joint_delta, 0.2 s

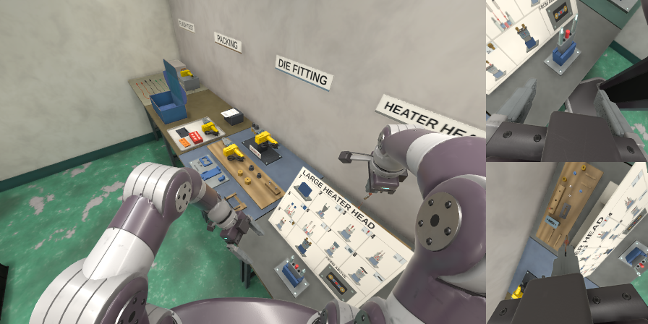R joints 23 -10 23 102 -12 46 90, 394 -364 364, 24 -27 -93, -93 22 -30, 0. L joints -14 8 60 87 58 54 -148, 317 -32 151, -29 -63 -72, -91 42 0, 94. Torso joints 730. Base. Camera 24 0 811, 73 1 -69, 1 -100 0

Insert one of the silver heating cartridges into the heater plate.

R450415502572506515622499 L500499500500501500499500 B500500500
